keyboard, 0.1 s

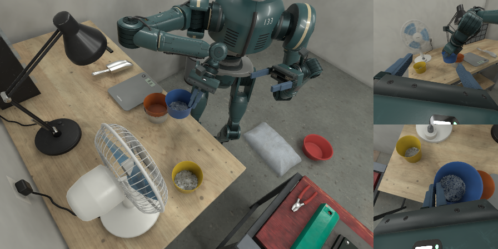R 79 610 511, -33 79 -51, -92 -14 38, 5. L 321 501 547, -94 7 -34, -30 36 88, 110. Camera 781, 8 82 56, 100 -9 0

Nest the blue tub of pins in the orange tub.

R> a17 w4 e4 x5
